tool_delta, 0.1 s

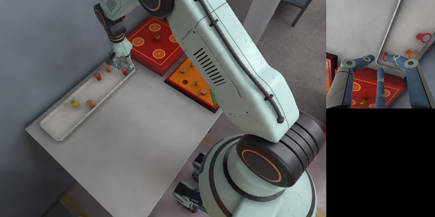R -173 650 562, 1 100 0, -68 1 74, 34, tips 0 -25 147, 22 12 147, -22 12 147. Base. Camera 1514, -1 88 47, 100 1 0

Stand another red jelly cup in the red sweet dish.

R542532500499501501499i500500500m500500500 B500500500
